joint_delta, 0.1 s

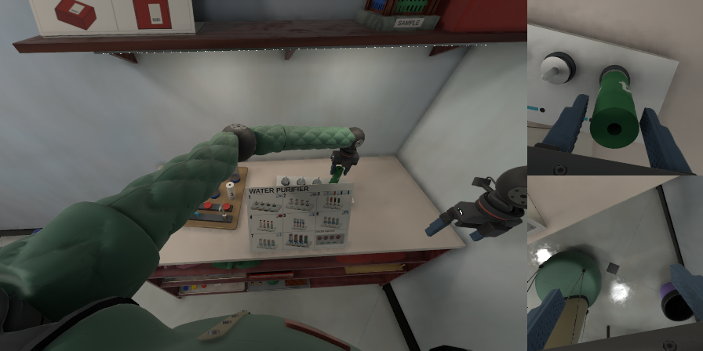R joints 102 99 -112 138 -100 84 -140, 438 -500 316, 0 0 -100, 0 -100 0, 110. L joints 75 -6 -96 58 79 -78 69, 823 -291 141, 0 0 -100, 5 -100 0, 55. Torso joints 861. Base. Head 7 47. Camera 142 0 819, 67 9 -74, 12 -99 -1

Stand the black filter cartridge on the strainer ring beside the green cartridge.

L500502500502500500501500
